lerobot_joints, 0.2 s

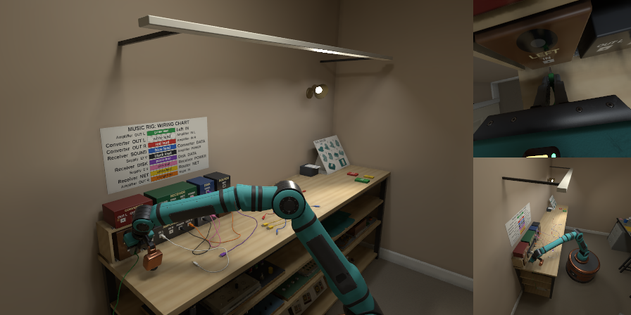R joints -32 28 75 -26 54 -128, 920 433 50, 53 -9 -84, -16 -99 0, 10. Camera -100 1122 733, 55 -80 -24, -82 -57 -1
{"j1.pos": -31.5, "j2.pos": 28.0, "j3.pos": 75.1, "j4.pos": -26.1, "j5.pos": 53.7, "j6.pos": -127.7, "grip.pos": 9}

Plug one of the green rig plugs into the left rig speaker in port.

{"j1.pos": -31.6, "j2.pos": 27.7, "j3.pos": 75.5, "j4.pos": -26.2, "j5.pos": 53.7, "j6.pos": -127.5, "grip.pos": 0}
